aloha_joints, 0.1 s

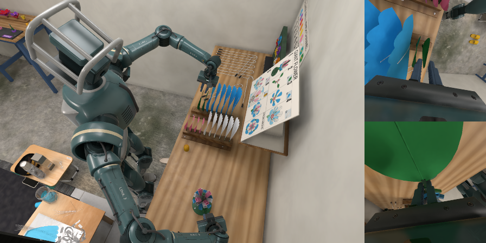R joints 71 67 -106 68 -46 65 65, 418 -416 875, -5 55 -83, -100 -9 0, 9. L joints 97 35 -111 76 -78 86 -77, 515 245 1008, -18 9 -98, -89 41 20, 17. Torso joints 488. Base. Camera 317 -602 1877, 4 59 -81, 99 -11 -3
[1.689, 0.618, -1.938, 1.333, -1.357, 1.499, -1.340, 0.16, 1.236, 1.177, -1.847, 1.178, -0.805, 1.139, 1.142, 0.08, 0.488, 0.000, 0.000, 0.000]

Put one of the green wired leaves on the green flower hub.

[1.681, 0.621, -1.941, 1.337, -1.363, 1.489, -1.338, 0.16, 1.236, 1.179, -1.848, 1.200, -0.812, 1.124, 1.156, 0.00, 0.488, 0.000, 0.000, 0.000]
